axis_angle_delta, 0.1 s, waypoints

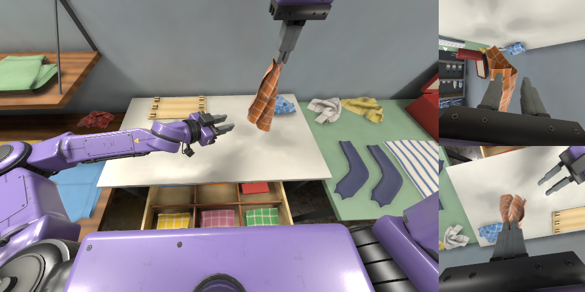R 473 -158 471, 0 0 -100, 1 100 0, 3. L 445 -35 270, 52 -77 -37, 85 52 10, 33. Base. Camera 119 -2 649, 53 -2 -85, -3 -100 0

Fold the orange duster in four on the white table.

right position: -0.4 -0.8 0.0; rotation: 0.00 0.00 -1.00 15.1; gripper: 0.5
left position: -0.1 -2.1 1.2; rotation: -0.88 -0.35 0.32 12.1
base: 0.1 0.0 0.0
